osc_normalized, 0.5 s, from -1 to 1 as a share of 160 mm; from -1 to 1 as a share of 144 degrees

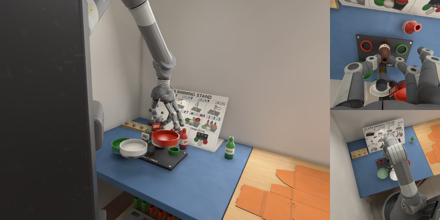R 427 -374 160, 0 0 -100, -68 -73 0, 14, tips 0 -21 175, 30 95 176, 0 16 177, -30 94 176. Base. Camera -484 -129 499, 92 -26 -29, -26 -96 5

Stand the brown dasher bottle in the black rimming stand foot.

[0.000, 0.003, -0.114, -0.006, -0.002, 0.003, 1.00, 0.000, 0.000, 0.000, 0.000, 0.000, 0.000, 0.000, 0.000, 0.000, 0.000, 0.000, 0.000, 0.000, 0.000, 0.000]
